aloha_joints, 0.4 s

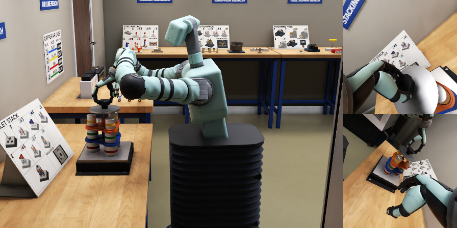R joints 63 58 -20 122 124 -104 32, 443 -135 240, 0 0 -100, 35 94 0, 49, tips 13 8 105, 18 70 105, 4 70 105. L joints 99 65 -56 126 118 -130 138, 477 149 278, 0 0 -100, -97 -23 0, 42, tips 12 -11 105, 18 -66 105, 3 -66 105. Torso joints 176. Base. Camera 225 1801 707, -2 -96 -28, -100 2 0
[1.721, 1.133, -0.986, 2.205, 2.066, -2.262, 2.416, 0.52, 0.012, -0.011, 0.105, 0.018, -0.066, 0.105, 0.003, -0.066, 0.105, 1.096, 1.006, -0.351, 2.125, 2.166, -1.824, 0.566, 0.61, 0.013, 0.008, 0.105, 0.018, 0.070, 0.105, 0.004, 0.070, 0.105, 0.176, 0.000, 0.000, 0.000]

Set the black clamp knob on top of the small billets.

[1.680, 1.145, -0.965, 2.229, 2.019, -2.234, 2.408, 0.34, 0.014, -0.032, 0.101, 0.017, -0.052, 0.103, 0.003, -0.057, 0.103, 1.096, 1.006, -0.350, 2.125, 2.166, -1.824, 0.566, 0.62, 0.013, 0.008, 0.105, 0.018, 0.070, 0.105, 0.004, 0.070, 0.105, 0.176, 0.000, 0.000, 0.000]
